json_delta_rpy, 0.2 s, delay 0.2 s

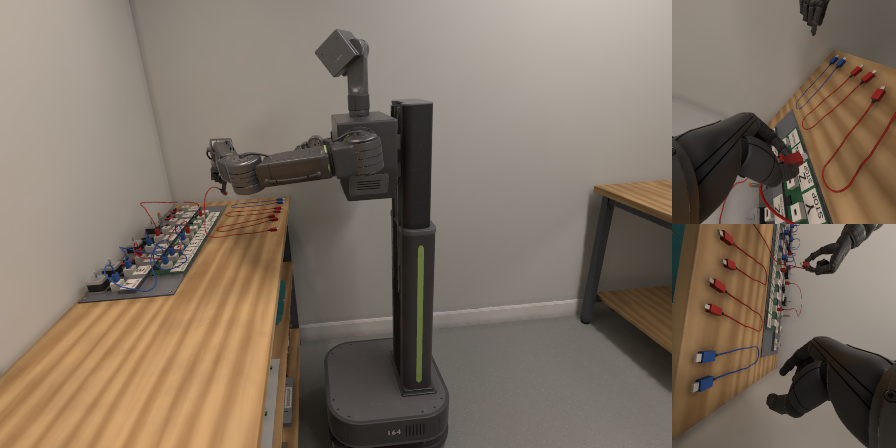R 345 -497 137, 51 -52 -68, 78 61 12, 17, tips 13 19 104, 13 60 105, 5 36 62, -8 34 55, -18 33 50. L 532 -199 156, 21 -7 -98, -16 98 -10, 4, tips 13 -27 104, 13 -49 105, 5 -37 57, -8 -34 51, -18 -34 46. Base. Camera 203 1215 526, -5 -93 -36, -100 7 -6

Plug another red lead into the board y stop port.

{"right": {"grip": 0.20}, "left": {"position": {"x": 30.6, "y": 4.7, "z": -12.1}, "rotation": {"roll": 1.9, "pitch": -7.7, "yaw": -2.2}, "grip": 0.00}}
